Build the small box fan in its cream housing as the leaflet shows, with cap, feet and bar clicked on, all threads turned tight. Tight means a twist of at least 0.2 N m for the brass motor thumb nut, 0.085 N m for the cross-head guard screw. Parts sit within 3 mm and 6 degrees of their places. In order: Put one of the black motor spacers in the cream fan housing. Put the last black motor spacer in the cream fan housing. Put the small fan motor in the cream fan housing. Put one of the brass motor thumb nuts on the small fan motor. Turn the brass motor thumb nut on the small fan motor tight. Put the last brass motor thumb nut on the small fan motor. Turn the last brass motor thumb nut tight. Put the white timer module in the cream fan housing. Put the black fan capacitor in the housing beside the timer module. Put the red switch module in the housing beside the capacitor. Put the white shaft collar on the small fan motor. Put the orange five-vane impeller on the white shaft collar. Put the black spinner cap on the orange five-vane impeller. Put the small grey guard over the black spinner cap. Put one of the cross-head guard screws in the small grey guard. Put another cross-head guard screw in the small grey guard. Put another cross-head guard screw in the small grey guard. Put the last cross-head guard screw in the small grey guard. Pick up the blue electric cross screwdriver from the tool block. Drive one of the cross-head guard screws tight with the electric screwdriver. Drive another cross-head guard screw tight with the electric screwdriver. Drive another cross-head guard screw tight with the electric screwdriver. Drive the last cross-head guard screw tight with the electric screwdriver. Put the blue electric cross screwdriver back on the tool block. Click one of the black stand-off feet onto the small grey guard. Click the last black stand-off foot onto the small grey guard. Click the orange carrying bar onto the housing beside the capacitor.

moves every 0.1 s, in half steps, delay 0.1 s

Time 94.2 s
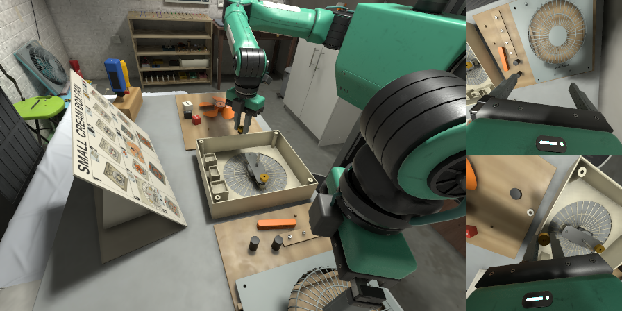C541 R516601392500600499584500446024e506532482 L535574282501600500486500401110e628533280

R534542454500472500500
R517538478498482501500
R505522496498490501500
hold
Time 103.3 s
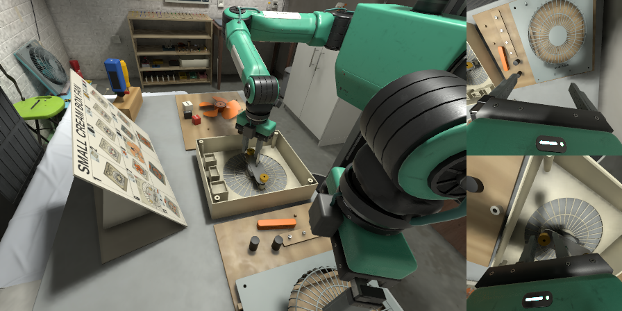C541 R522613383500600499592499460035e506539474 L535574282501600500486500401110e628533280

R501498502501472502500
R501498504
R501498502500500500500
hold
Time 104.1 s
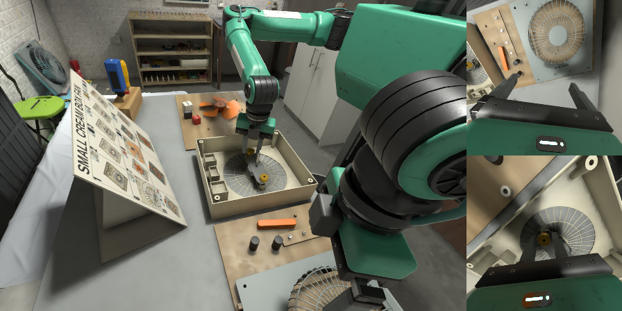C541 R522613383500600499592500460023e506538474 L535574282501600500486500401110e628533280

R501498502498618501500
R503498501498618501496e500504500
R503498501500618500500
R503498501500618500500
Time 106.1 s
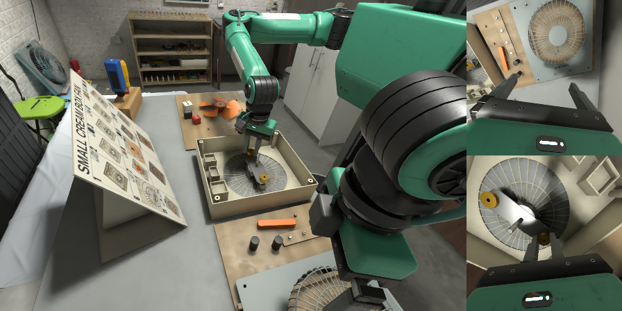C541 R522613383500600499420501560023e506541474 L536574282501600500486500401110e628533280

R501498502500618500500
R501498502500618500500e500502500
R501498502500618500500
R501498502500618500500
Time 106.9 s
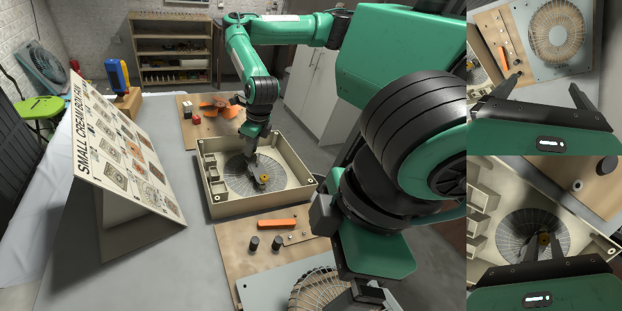C541 R522613383500600499569500573027e506544475 L535574282501600500486500401110e628533280

R501498502500440500500
R501498502500392500500
R501498504500382500500
R501498504500382500500e500492496
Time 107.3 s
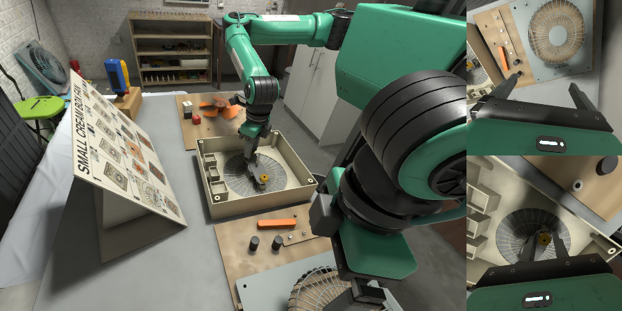C541 R522613383500600499534500594035e506543474 L535574282501600500486500401110e628533280

R501498502498382501500
R501498502498382501500
R501500504500380500500
R501498502500382500500
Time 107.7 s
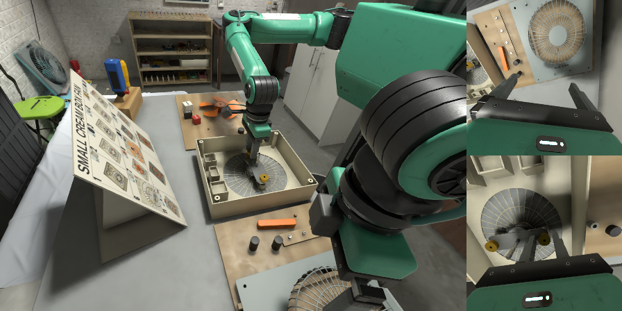C541 R522613383500600499452501588035e506542474 L535574282501600500486500401110e628533280

R501498502500382500500
R501498502500382500500
R501498502500382500500e500494496
R501498502500382500500
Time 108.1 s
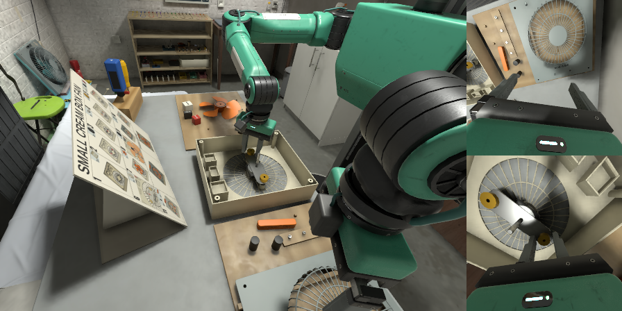C541 R522613383500600499403500523035e506541474 L535574282501600500486500401110e628533280

R501498504500382500500
R501500504500382500500
R501498502500382500500
R501498502500382500500
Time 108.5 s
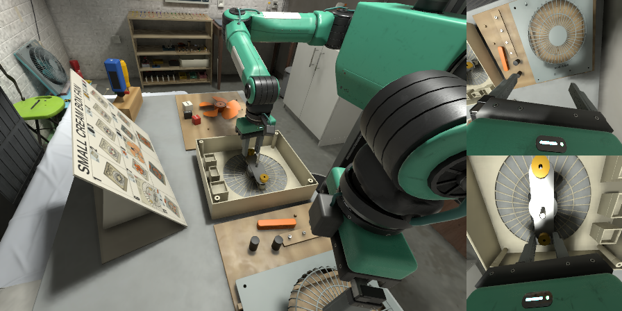C541 R522613383500600499418500442035e506540474 L535574282501600500486500401110e628532280

R501498502500382500500
R501498504500382500500
R501498504500382500500e499492498
R501498502500382500500
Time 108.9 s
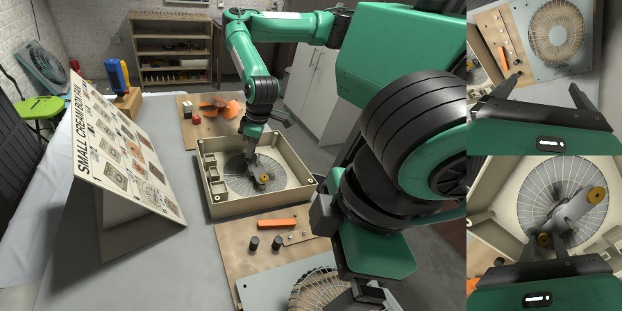C541 R522613383500600499489499401035e506539474 L535574282501600500486500401110e628533280

R501498502500382500500
R501496502500382500500
R501498504500382500500
R501498502500382500500
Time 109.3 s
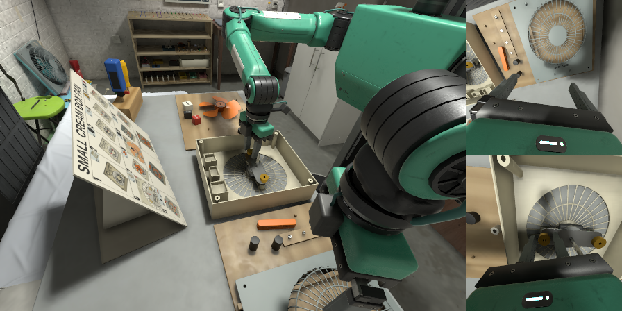C541 R522612383500600499567499426035e506539474 L535574282500600500486500401110e628533280

R501500502500388500500e500496496
R501498502500428500500
R501498502500472500500
hold
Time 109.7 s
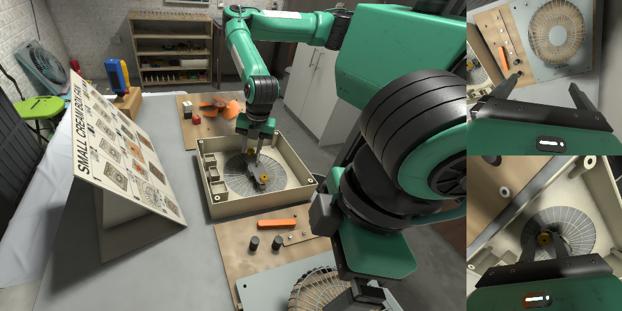C541 R522612383500600499598500480035e506538474 L535574282501600500486500401110e628533280

hold
R503498501500548500484
R503498501500594500500
R503498501500616500500
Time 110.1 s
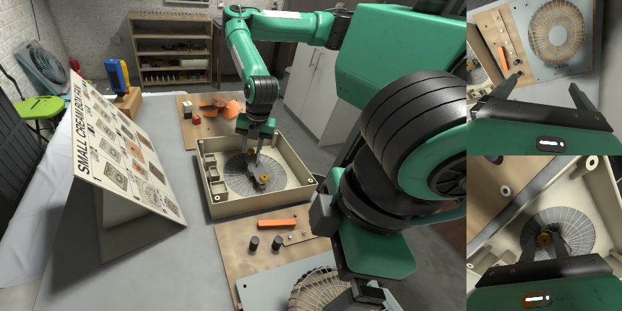C541 R522613383500600499592499460025e506538474 L535574282501600500486500401110e628533280

R503498501500618500500
R503498501500618500500e500500496
R503498501498618501494
R503498501498618501500
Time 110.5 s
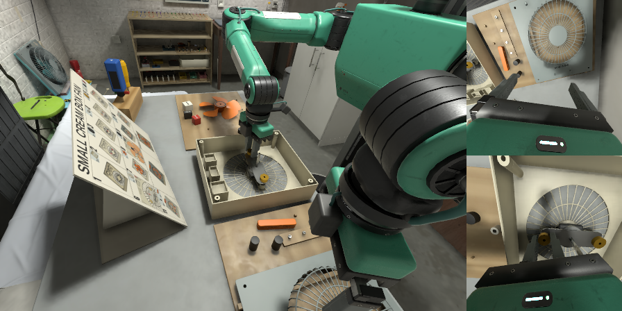C541 R522613383500600499532499405025e506539474 L535574282501600500486500401110e628533280

R501498502500620500500
R501498502500618500500
R501498502500618500500e500504500
R501498502500618500500
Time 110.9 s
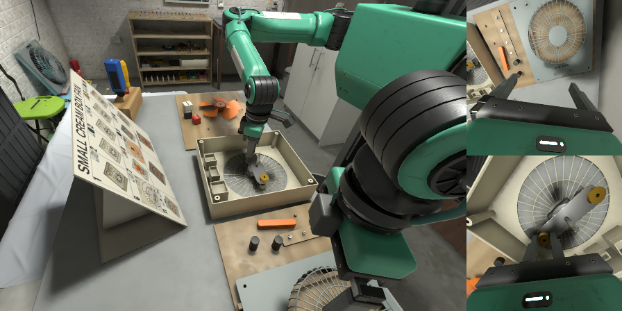C541 R522613383500600499450500413025e506540474 L535574282501600500486500401110e628533280

R501498502498620501500
R501498502498618501500
R501498502500618500500e500500496
R501498502500618500500
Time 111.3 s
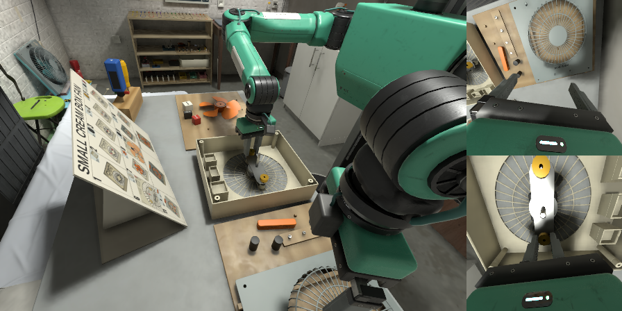C541 R522613383500600499402500480025e506540474 L535574282501600500486500401110e628533280

R501498502500620500500
R501498502500618500500
R501498502498618501500
R501498502498618501500
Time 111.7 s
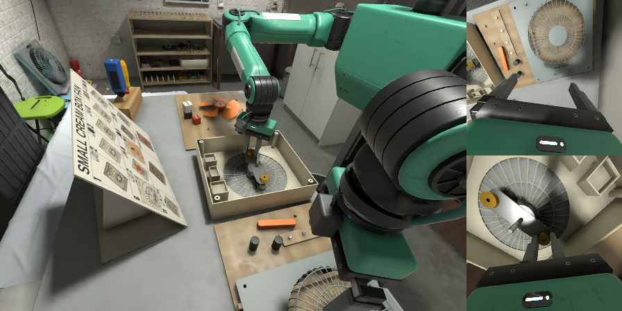C541 R522613383500600499420501560025e506541474 L535574282500600500486500401110e628533280

R501498502500618500500e500502500
R501498502500618500500
R501498502500620500500
R501498502500618500500
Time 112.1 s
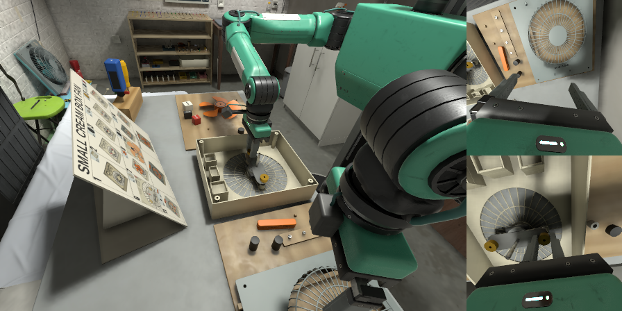C541 R522613383500600499493501600025e506542474 L535574282501600500486500401110e628533280

R501498502500618500500e500506500
R501498502500618500500
R501498504500604500510
R501498504500524500500
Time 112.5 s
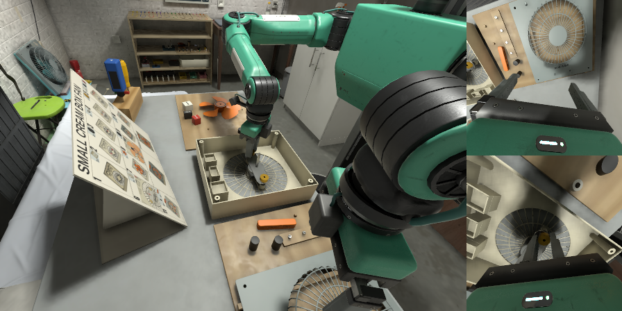C541 R522613383500600499569500572025e506544475 L535574282501600500486500401110e628533280

R501498504500438500500
R501498502500392500500e500494496
R501498502500382500500
R501498502500382500500
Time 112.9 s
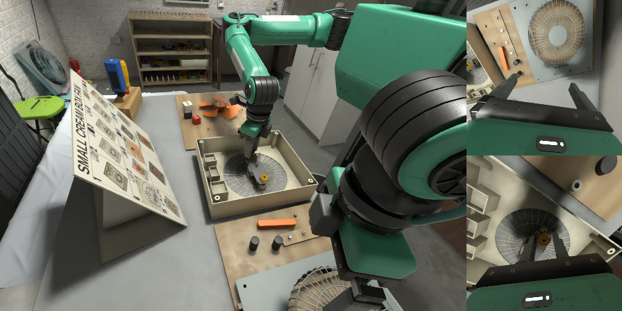C541 R522613383500600499534501594035e506542474 L535574282501600500486500401110e628533280

R501498502500382500500
R501498502500382500500e500494496
R501498502500382500500
R501498502500382500500
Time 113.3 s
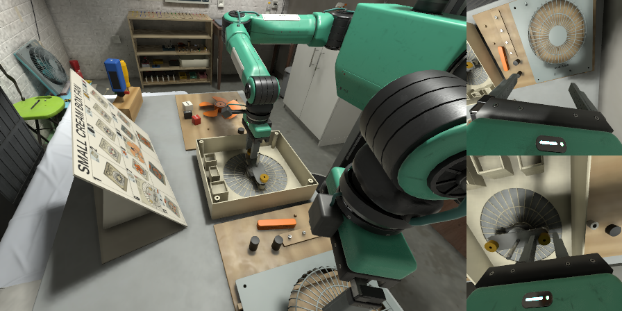C541 R522613383500600500453500588035e506541474 L535574282501600500486500401110e628533280

R501498502500382500500
R501498502500382500500
R503498501500382500500
R503498503499382498500e500494496
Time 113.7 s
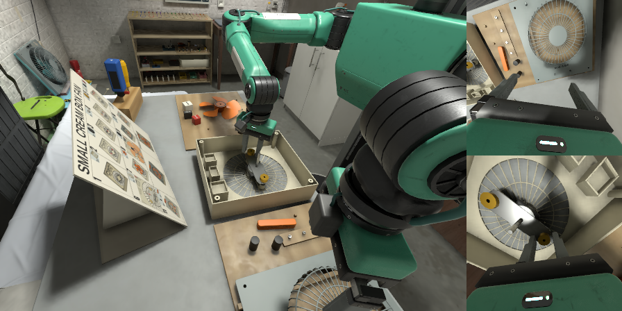C541 R522613383500600500403500523035e506541474 L535574282501600500486500401110e628533280

R501498504499380498500
R499498503500382500500
R499498503498382501500
R501500502500382500500
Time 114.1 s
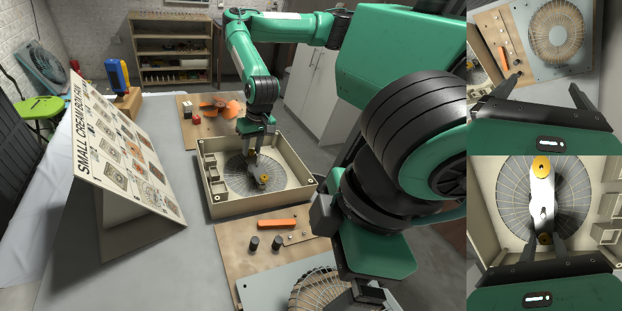C541 R522612383500600499419500442035e506540474 L535574282501600500486500401110e628533280

R501500502500382500500
R503498501500382500500
R501498502500382500500e500496496
R501498502500382500500
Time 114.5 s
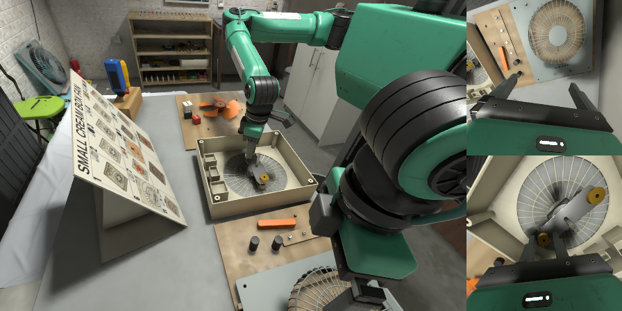C541 R522613383500600499489499401035e506539474 L535574282501600500486500401110e628533280

R501498502500382500500
R501498502500382500500
R501498504500382500500e500496496
R501498502500382500500
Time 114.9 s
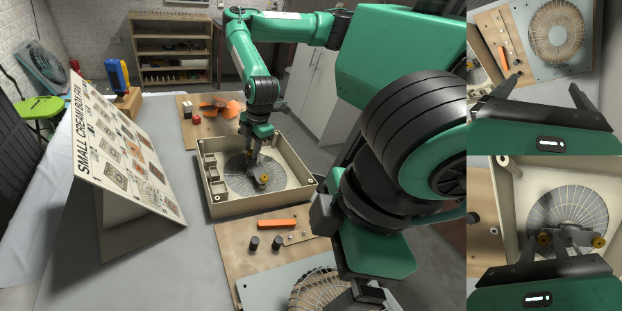C541 R522613383500600499567499426035e506539473 L535574282501600500486500401110e628533280

R501498502500390500500
R501500502500428500500
hold
hold
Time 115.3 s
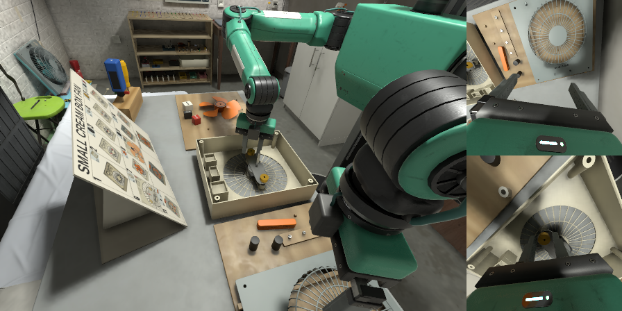C541 R522613383500600499598500480035e506538473 L535574282501600500486500401110e628533280

hold
R501498504500548500484
R501498504500594500500
R501498504498616501500e499498498
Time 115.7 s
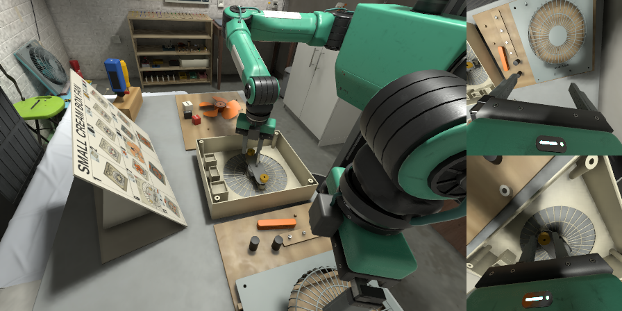C541 R522613383500600499591500459023e506539473 L535574282501600500486500401110e628533280

R501498504498616501500
R501498504500618500500
R501498504500618500500
R501498504500618500500
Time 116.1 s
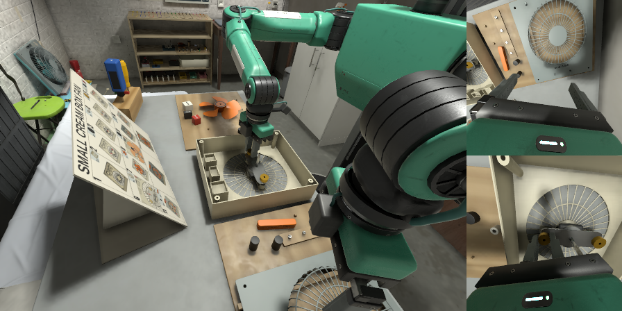C541 R522613383500600499531499405023e506539474 L535574282501600500486500401110e628533280

R501498504500614500500
R503498501500588500500
R503498501500558500500e500498496
R503498501498542501500
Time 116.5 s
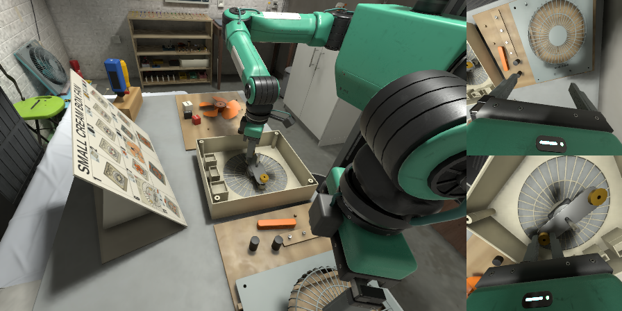C541 R522613383500600500462500408023e506539474 L535574282501600500486500401110e628533280

R501498502498538501500
R501498502500538500500
R501498502500544500500
R501498502498570501500
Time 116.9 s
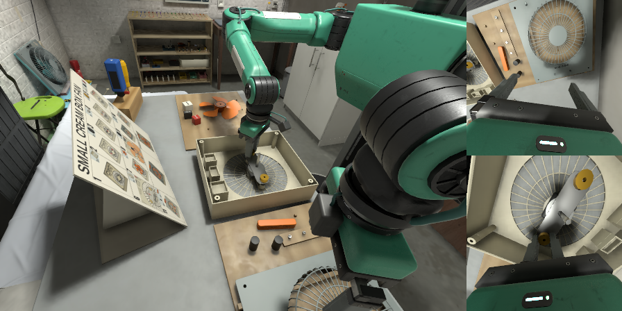C541 R522613383500600500438500422023e506540474 L535574282501600500486500401110e628533280

R501498502498600501500
R501498502498614501500e500502500
R501498502500616500500
R501498502500618500500
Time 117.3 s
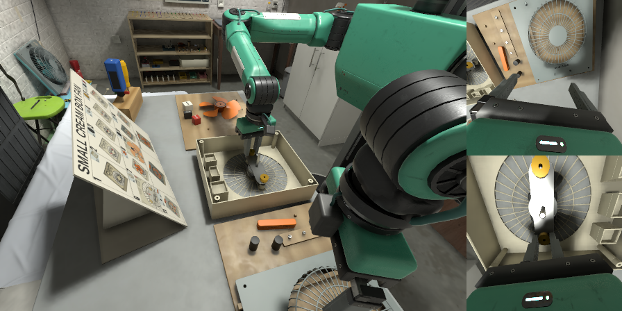C541 R522613383500600499402500480023e506540474 L535574282501600500486500401110e628533280

R501496502498618501500
R501496502498618501500
R501496502498618501500e500504500
R501496502500620500500
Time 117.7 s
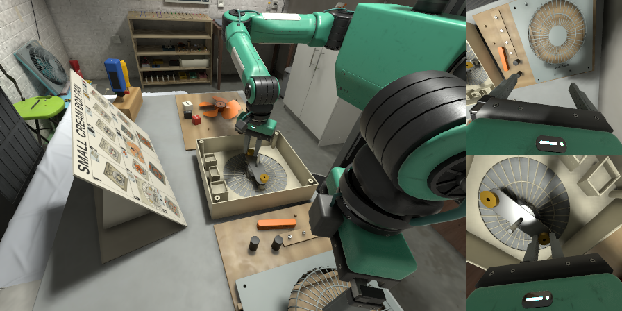C541 R522613383500600499420501560023e506541474 L535574282501600500486500401110e628533280

R501496502500614500500
R501496502500588500500
R501496502500558500500e500496496
R501496502500542500500
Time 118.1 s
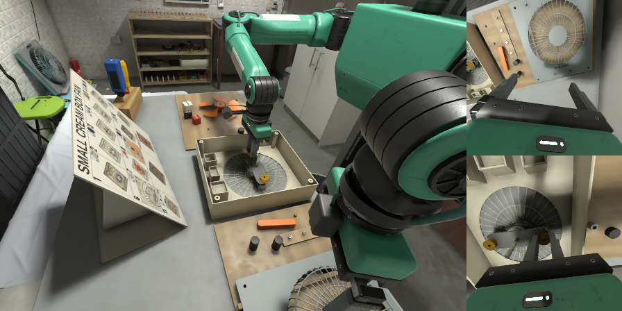C541 R522613383500600499478501598023e506542474 L535574282501600500486500401110e628533280

R501496502500538500500
R501496502500538500500
R501496502500544500500
R501496502500570500500
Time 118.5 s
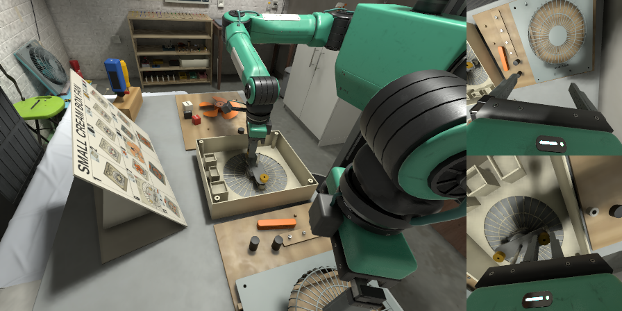C541 R522613383500600499507501600023e506542474 L535574282501600500486500401110e628533280

R501496502500598500500
R501496502500616500500
R501496502500604500512
R501496502500524500500
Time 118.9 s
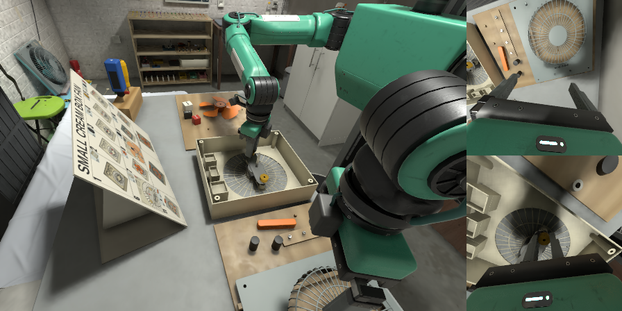C541 R522613383500600499569500572023e506544475 L535574282501600500486500401110e628533280

R501498504500438500500e500494496
R501500504500392500500
R501498502500382500500
R501498502500382500500
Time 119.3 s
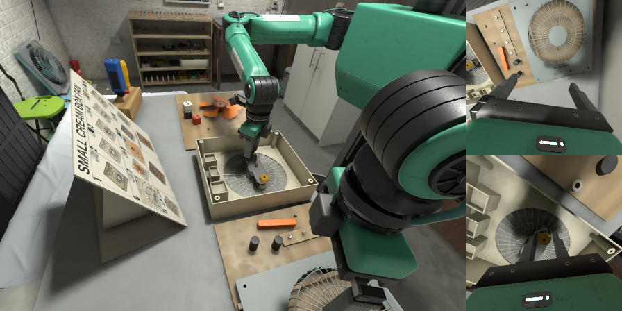C541 R522613383500600499534500594035e506542474 L535574282501600500486500401110e628533280

R501498502500382500500
R501500504498382501500e500492496
R501498504498382501500
R501498504500382500500
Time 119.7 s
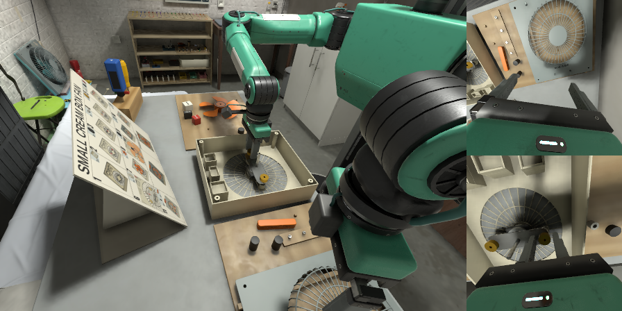C541 R522613383500600499452501588035e506541474 L535574282501600500486500401110e628533280

R501498502500382500500
R501498502500382500500
R501498502500382500500
R501498502500382500500
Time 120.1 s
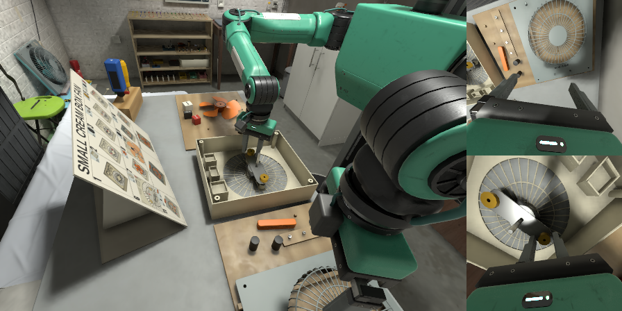C541 R522613383500600499402500522035e506541474 L535574282501600500486500401110e628533280

R501498502500382500500
R501498502500382500500e500496496
R501498504500382500500
R501498504500382500500
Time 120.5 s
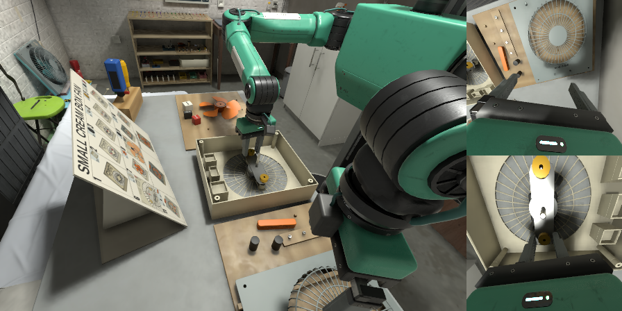C541 R522613383500600499419500442035e506540474 L535574282501600500486500401110e628533280

R501498504500382500500
R501500502500382500500e500494496
R501500502500382500500
R501498502500382500500
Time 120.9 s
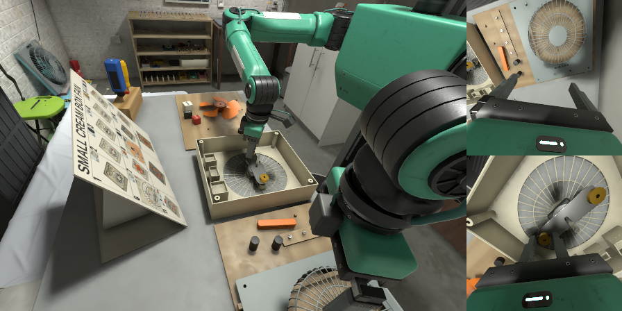C541 R522613383500600499490499401035e506539474 L535574282501600500486500401110e628533280

R501498502500382500500
R501498502500382500500
R501498502500382500500
R501498502500382500500
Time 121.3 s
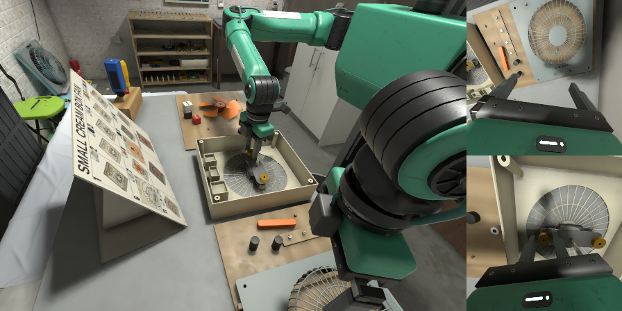C541 R522613383500600499568499426035e506539474 L535574282501600500486500401110e628533280

R501498502500390500500
R501498504500430500500
R501498504500472500500
hold
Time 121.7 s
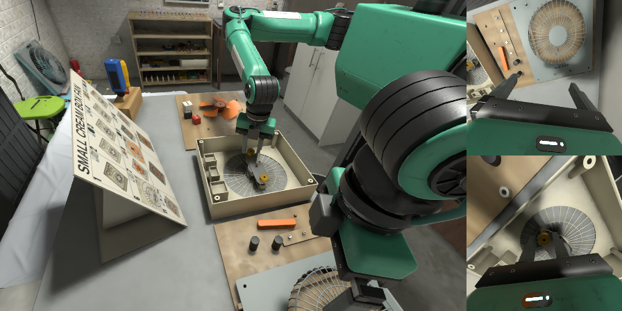C541 R522613383500600499598500480035e506539474 L535574282501600500486500401110e628533280

hold
R500498500500548500484e500496494
R500498500500596500500
R501498502500618500500
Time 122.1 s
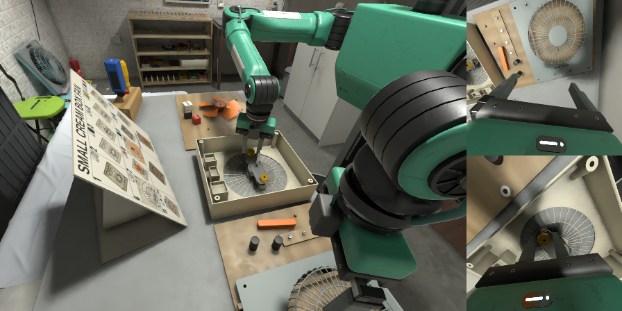C541 R522613383500600499592500460025e506538473 L535574282501600500486500401110e628533280

R501498502500618500500
R501498502500618500500
R501498502498618501494e499498498
R501498502498618501500
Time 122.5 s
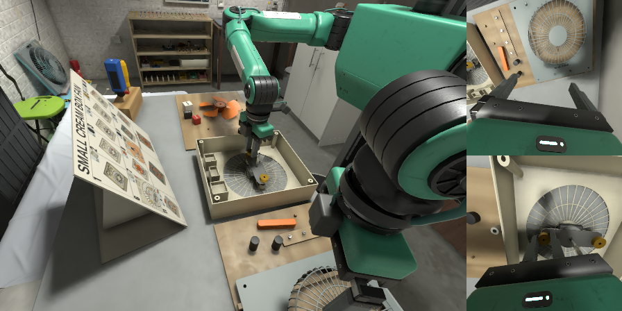C541 R522613383500600499532499405025e506539474 L535574282501600500486500401110e628533280

R501498502500618500500
R501498502500618500500
R503498501500620500500
R503498501498618501500
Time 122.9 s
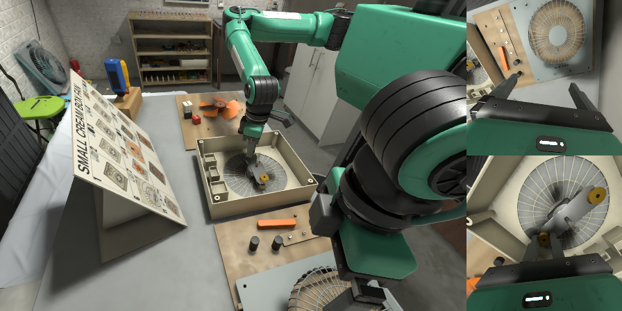C541 R522613383500600499450500414025e506540474 L535574282501600500486500401110e628533280

R501498502498618501500
R501498502500618500500e500504500
R501498502500618500500
R501498502500618500500
